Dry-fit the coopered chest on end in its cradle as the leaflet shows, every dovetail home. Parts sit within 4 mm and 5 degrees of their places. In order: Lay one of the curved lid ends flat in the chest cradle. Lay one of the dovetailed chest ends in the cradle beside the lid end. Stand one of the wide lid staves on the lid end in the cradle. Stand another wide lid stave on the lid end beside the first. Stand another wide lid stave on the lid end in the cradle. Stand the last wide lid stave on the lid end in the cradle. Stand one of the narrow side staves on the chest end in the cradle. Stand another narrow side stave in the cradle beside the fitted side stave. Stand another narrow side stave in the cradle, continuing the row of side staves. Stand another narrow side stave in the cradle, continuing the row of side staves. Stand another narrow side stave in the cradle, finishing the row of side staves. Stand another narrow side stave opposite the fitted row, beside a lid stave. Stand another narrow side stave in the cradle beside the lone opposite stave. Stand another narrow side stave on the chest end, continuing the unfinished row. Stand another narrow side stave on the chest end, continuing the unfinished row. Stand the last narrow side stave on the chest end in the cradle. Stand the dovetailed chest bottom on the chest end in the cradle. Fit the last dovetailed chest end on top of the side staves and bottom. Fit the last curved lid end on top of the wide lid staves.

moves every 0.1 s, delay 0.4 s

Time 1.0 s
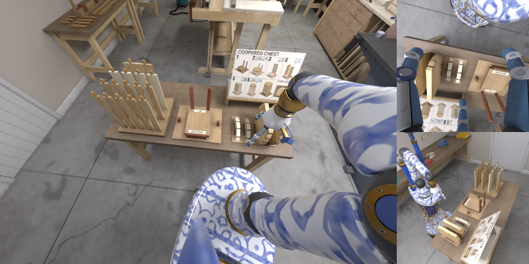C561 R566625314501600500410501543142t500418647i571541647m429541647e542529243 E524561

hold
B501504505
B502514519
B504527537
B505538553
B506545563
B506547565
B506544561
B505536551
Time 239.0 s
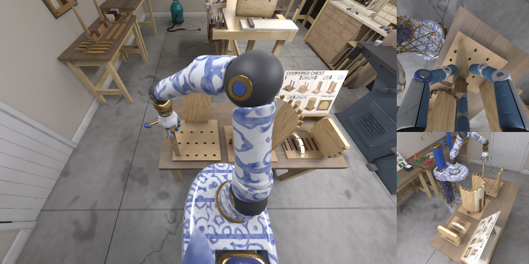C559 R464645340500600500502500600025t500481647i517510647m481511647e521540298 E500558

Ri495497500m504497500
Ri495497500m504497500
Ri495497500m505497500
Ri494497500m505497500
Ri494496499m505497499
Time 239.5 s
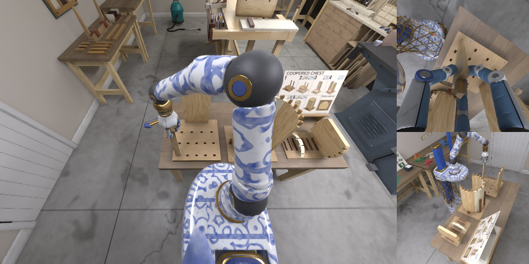C559 R464645340500600500502500600019t500479647i513507647m486508647e521540298 E500558

Rm506497499
Rm505497500
Rt500505498i495496497m504497498
Rt500511495i487492491m511493492
R500499500t500517492i480488485m518489486
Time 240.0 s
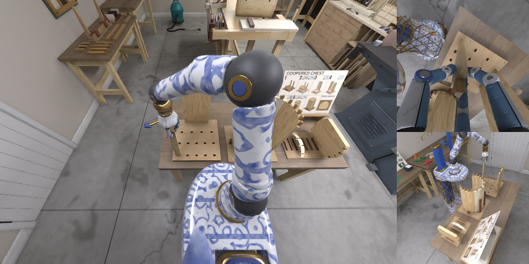C559 R464645340500600500502500600010t500478647i506504648m492505647e521540298 E500558

R500495500t500518492i479487484m519489485
R500491500
R501488500
R501485500
R500484500
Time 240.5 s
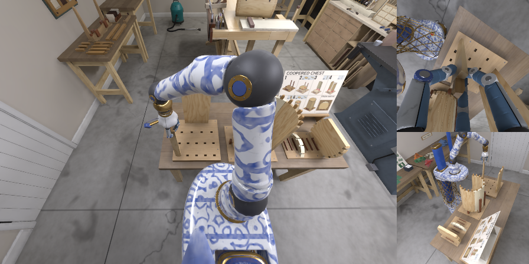C559 R464645340500600500502500600006t500480646i505503647m494504646e521540298 E500558

R500483500
R500484500
R500486500t500517492
R500490500
R500493500
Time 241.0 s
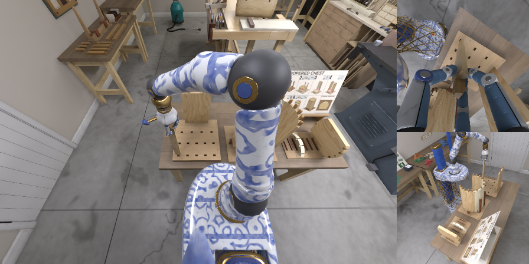C559 R464637340500600501502500600006t500480646i505503647m494504646e522538295 E500558

hold
hold
hold
hold
R504499500500501500500
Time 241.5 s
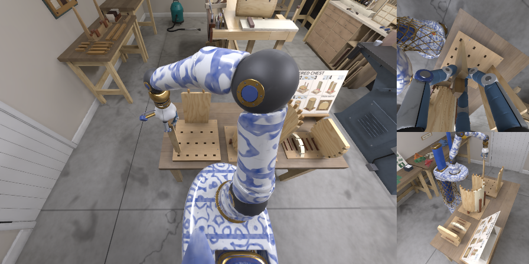C559 R464632340500600500502500600006t500480646i505503647m494504646e523537293 E500558

R508499499500502500500
R516499498500504500500
R524498498500506500500
R534497498500509500500
R543496497500512500500
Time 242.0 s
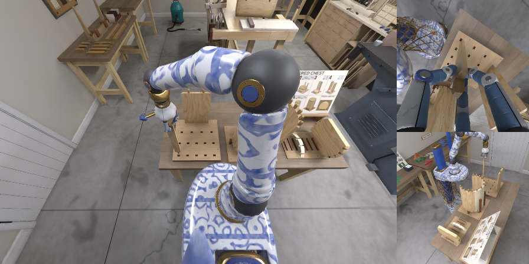C559 R465632340500600500503500600006t500480646i505503647m494504646e524537292 E500558

R551496496500514501500
R556496495500515501500
R559495495500515500500
R560495496500516500500
R561495496500517500500
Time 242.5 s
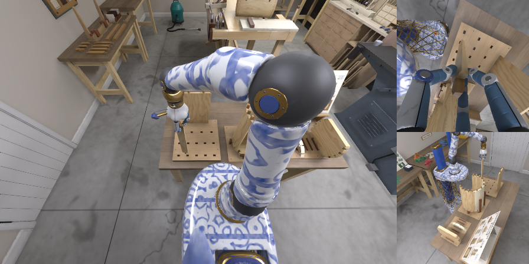C559 R482631338499600501518499598006t500480646i505503647m494504646e529532278 E500558

R561495496499517500500
R561495496499516500500
R561495496500516499500
R561495495500516499500
R561495496500516499500
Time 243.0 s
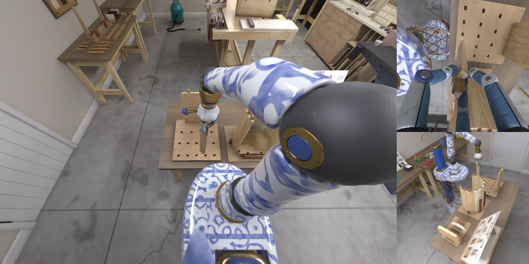C559 R513629335498600502546500589006t500480646i505503647m494504646e531530261 E500558

R559496499500515500500
R555496501500514500500
R549496504500512499500
R541497507499509499500
R531499509499506499500
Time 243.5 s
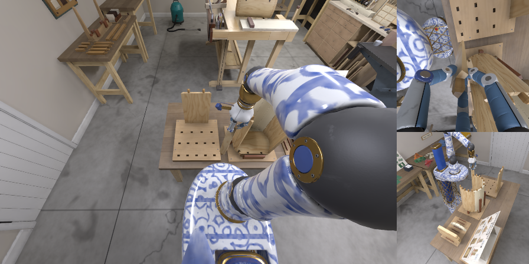C559 R545626332497600503570500572006t500480646i505503647m494504646e532530258 E500558

R523501510500504499500
R514502508
R508503506
R504503504
R502504502
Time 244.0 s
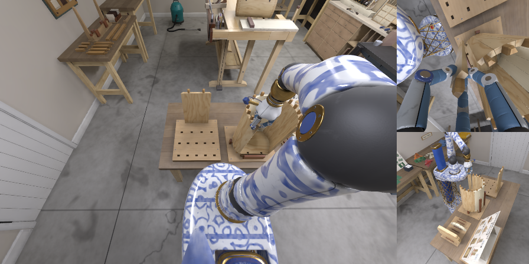C559 R567625334497600502581501559006t500480646i505503647m494504646e537530266 E500558

hold
R500502500
hold
hold
hold
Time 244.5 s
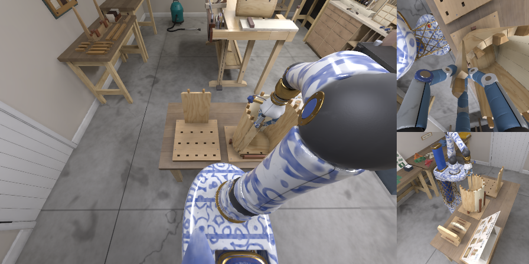C559 R570627337497600503582501558006t500480646i505503647m494504646e538530269 E500558

hold
R500500501
R500501502
R500502503
R500502502
R500502501
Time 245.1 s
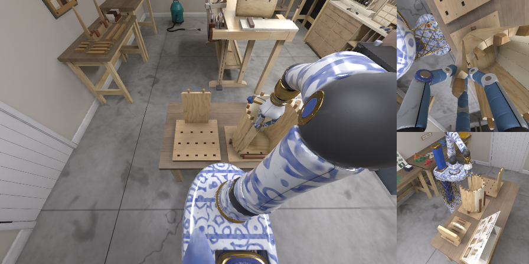C559 R570627337498600503582500558006t500480646i505503647m494504646e538530269 E500558

R500502500
R500502500
hold
hold
R500500500
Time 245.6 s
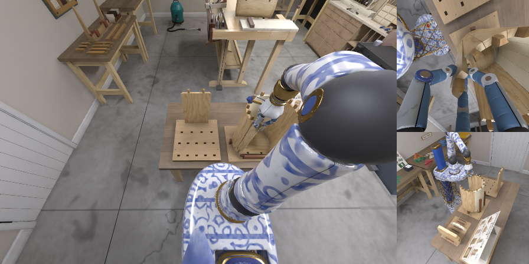C559 R570629338498600503582500558006t500480646i505503647m494504646e539531270 E500558

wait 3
R500500500
R500501501
R500502501
R500503500
R500503500
R500503500
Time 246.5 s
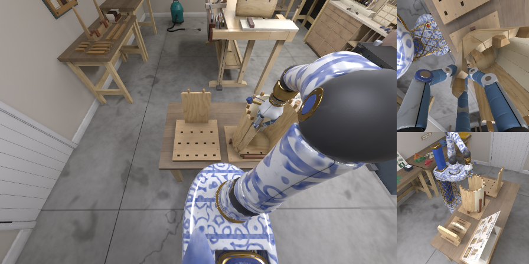C559 R570629338498600503582500558006t500480646i505503647m494504646e539531270 E500558

R500504500
R500506500
R500508501
R499510502
R498510502
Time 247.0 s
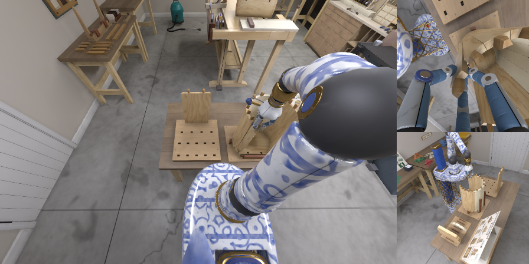C559 R570631338498600503581500558006t500480646i505503647m494504646e540531271 E500558

R498510501
R499509501
hold
hold
hold
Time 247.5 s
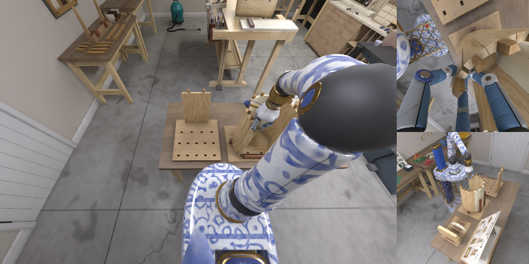C559 R570636339498600503582500558006t500480646i505503647m494504646e541531274 E500558

Rt500516492i480488485m517490487
Rt500509495i491494492m508495493
Rt500494499i511506499m489506500
Rt500484500i524513500m476514501
Rt500482501i526514501m475514502
Ri521512501
Rt500495500i511506500
Ri504502500
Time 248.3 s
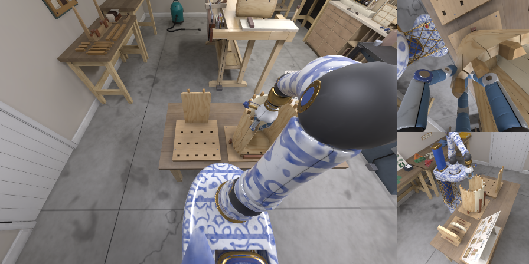C559 R570637339497600503581500558012t500478645i508505645m491506644e541531274 E500558

Rt500501500
hold
R500499500
hold
R500497500
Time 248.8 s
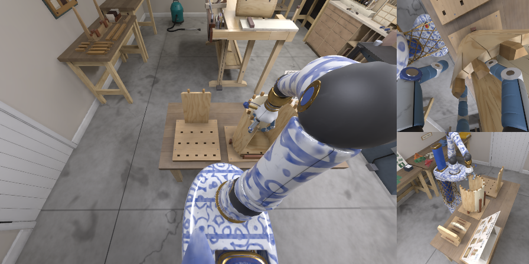C559 R570637339498600503581500558058t500463646i532519646m468519647e541531274 E500558

R500488500
R500476500
R499459501
R495450504500498500500
R480463518500492500500
R463483534499487500500
R454497544499484499500
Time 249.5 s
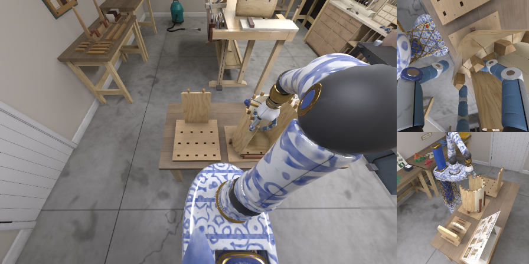C559 R570627339498600503582500558058t500463646i532518646m468519647e539531270 E500558

R451501545500482499500
R451502544500482500500
R451503545500482500500e505511540
R451503546500483500500
R451503545501483500500
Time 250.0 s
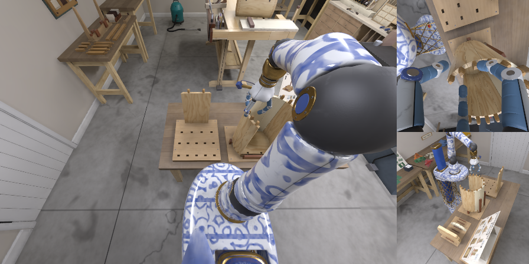C559 R555617354499600502569500573058t500463646i532518646m468519647e539532277 E500558

R450503545501482500500
R450503545501482500500
R451503546501482500500
R451505545501482500500
R453510543500483500500
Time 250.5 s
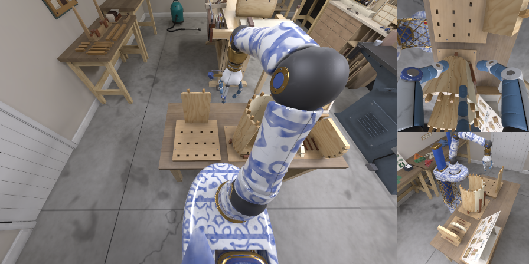C559 R529618378499600500543500590058t500463646i532518646m468519647e539540301 E500558

R457514540500484500500
R467514532501487500500
R477511522501491500500
R488506511
hold
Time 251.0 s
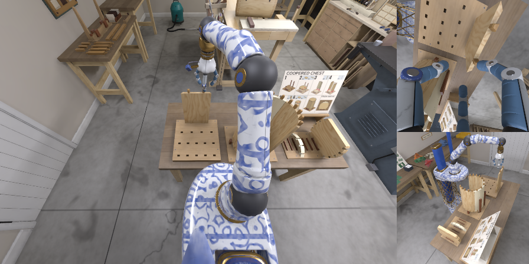C559 R505621401500600499513501599058t500463646i532518646m468519647e527561326 E500558

R500500501
hold
hold
R501512499t500502500i498499500m502498500
R501524499t500505500i496498500m504497500
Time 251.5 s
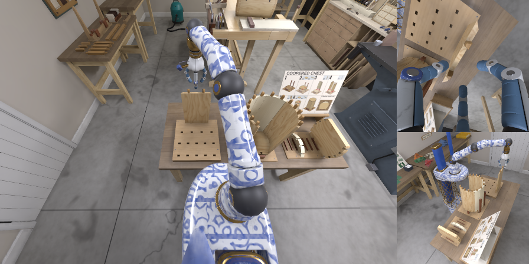C559 R496625409500600500502500600058t500463646i532518646m468519647e521572333 E500558

R501534500
R501537500t500505500i496498500m505497500
R501535500t500504500i496498500m505497500
R501528499501499501500t500504500i497498500
R501516499t500504500i497498500m505497500
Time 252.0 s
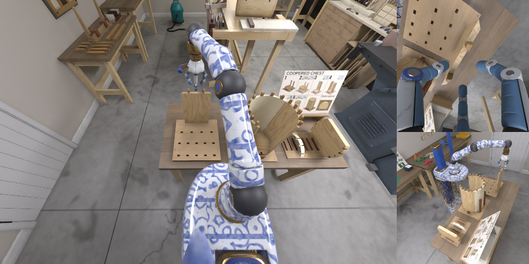C559 R497632409500600500502500600052t500466646i530517646m470517647e523571332 E500558

Rt500504500i497498500m505497500
R500500500t500504500i497498500
Rt500504500i497498500m505497500
Rt500504500i497498500m505497500
Rt500504500i497498500m505497500
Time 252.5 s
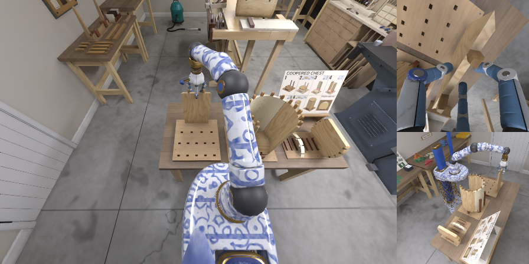C559 R497646409500600500501500600040t500472646i525515646m477513647e525571333 E500558

Rt500504500i497498500m505497499
Rt500504500i496498500m505497499
Rt500504500m505498500
Rt500499500i496498500m504498500
Rt500499500i496498500m504498500
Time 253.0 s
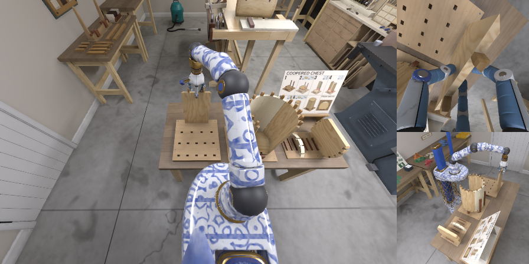C559 R497646409500600501501499600027t500478646i521512646m484509647e525571333 E500558

Rm500499500
Ri496498500m499500500
Ri496498500
Ri496498500
Ri496497500
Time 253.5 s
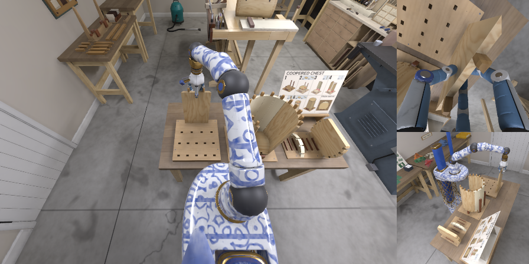C559 R497646409500600501501499600018t500479647i516509646m489507647e525571333 E500558

Ri496497500
Ri496497500
Ri496497500
R500499500i495497500
R500495500i495497500
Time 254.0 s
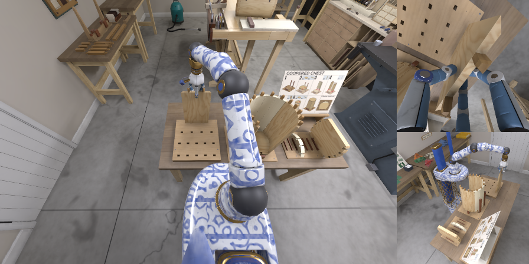C559 R497646409500600501501499600015t500479647i510506647m488507647e525571333 E500558

R500491500t500510496i488493492m512493494
R500487500t500520490i478486481m523487484
R500485500t500527484i472482471m530483475
R500483500t500526485i474483474
R500481499m527485477
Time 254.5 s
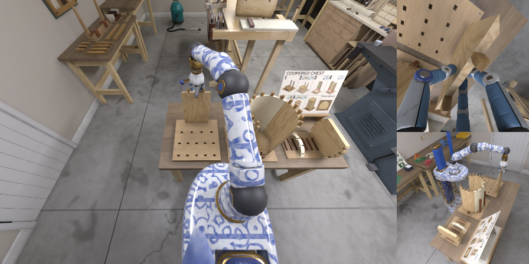C559 R497645409500600501501499600013t500478647i506505648m488507647e524571332 E500558

R500482499i474483475
R500484499
R500489500
R500493500
R500496500
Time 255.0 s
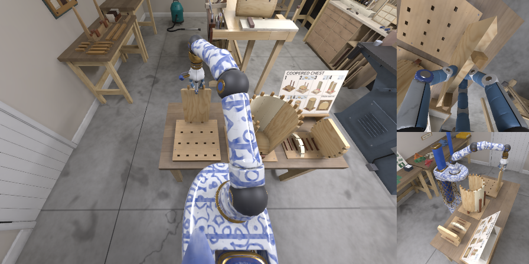C559 R497637409500600501501499600005t500481646i503504645m493504644e524570331 E500558

hold
hold
hold
R502498496
R504498492
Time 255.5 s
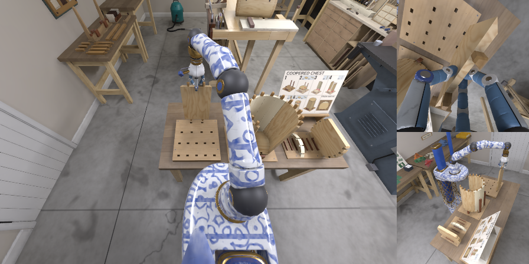C559 R497633409500600501501499600005t500481646i503504645m493504644e523570331 E500558

R508496484
R512495476
R517494466
R520493458e521462465
R524491451e521461458
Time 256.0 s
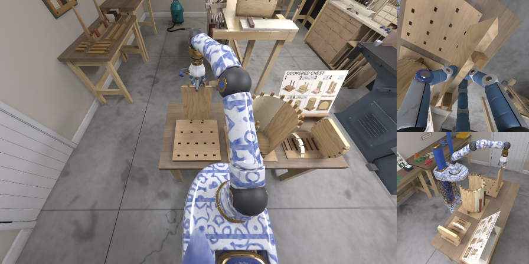C559 R499632404500600501501499600005t500481646i503504645m493504644e526565328 E500558

R526490446e517462451
R527490443e512465447
R528490442499500499500e508470444
R529490442
R528490442499500500500
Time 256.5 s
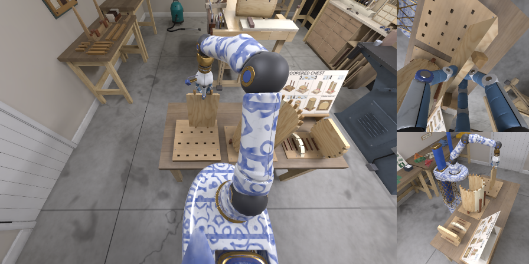C559 R510629380499600502501498600005t500481646i503504645m493504644e535544308 E500558

R528491442
R529493443500500500500
R531494445
R532495449m527485478
R534497457
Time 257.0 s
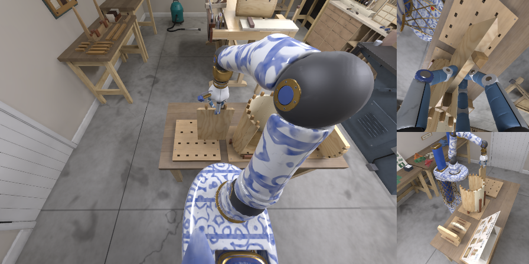C559 R523625353500600502501498600005t500481646i503504645m493504644e535531276 E500558

R535498466
R536498477
R536498486
R536498494
R535498500500499499500
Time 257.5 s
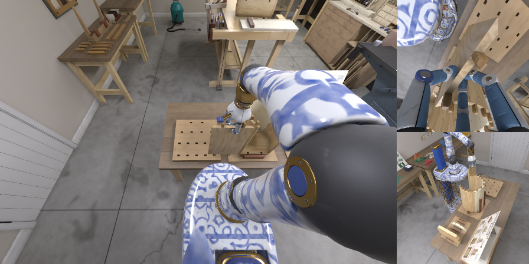C559 R542623326499600503501497600005t500481646i503504645m493504644e528531251 E500558

R534498504
R533498504
R533498504
R532498504
R531499504
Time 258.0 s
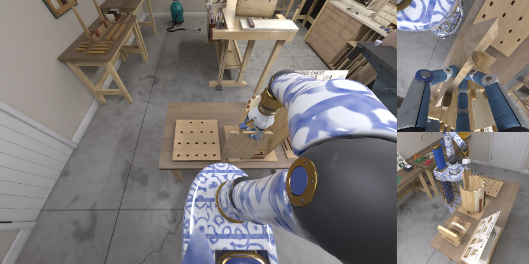C559 R558623324499600503500497600005t500481646i503504645m493504644e529531252 E500558

R531499504
R530499503
R528499503
R524499503
R521499503
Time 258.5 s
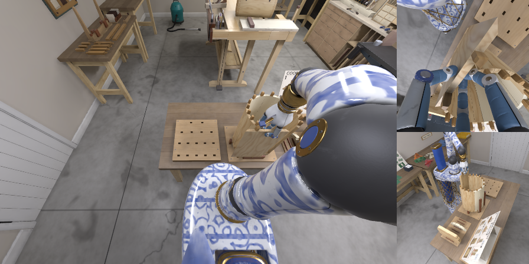C559 R577623325500600502500498600005t500481646i503504645m493504644e534530260 E500558

R518499503
R516499503501500500500
R513500502
R511500502
R508501502
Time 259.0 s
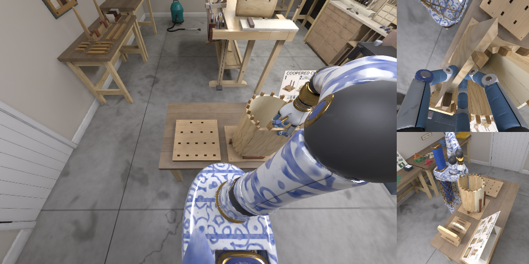C559 R589623327500600502500498600005t500481646i503504645m493504644e539530266 E500558

R505502501
R503503501
R502503500
R501502500
R500501500
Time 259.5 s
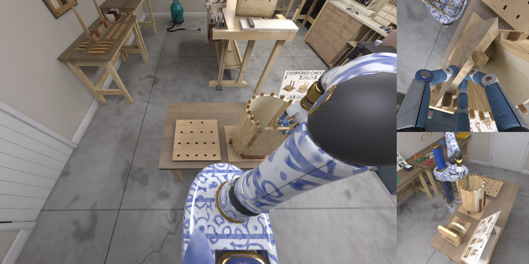C559 R593624327500600503500497600005t500481646i503504645m493504644e542531269 E500558

hold
hold
hold
R500499501
R500499502
